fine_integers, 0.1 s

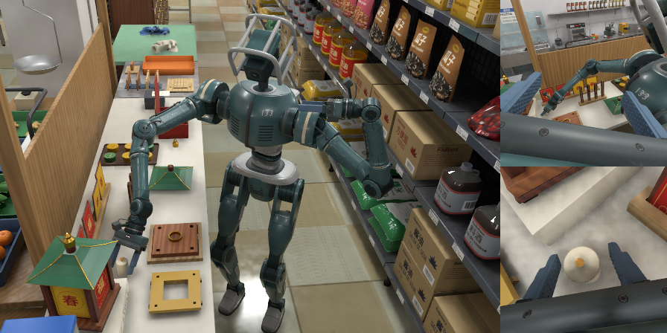R 699 -198 33, 70 4 -72, 4 -100 -1, 66. L 236 233 548, 24 -97 -7, -93 -20 -32, 110. Base. Camera 1482 619 1154, -76 -35 -55, -43 90 4
69853,-19819,3285,-28881,-560,-11714,6588,23552,23323,54772,12950,-14106,15646,11000,0,0,0

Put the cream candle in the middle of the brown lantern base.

69889,-19881,3295,-28881,-550,-11720,2688,23558,23323,54770,12948,-14104,15645,11000,-16,10,-1
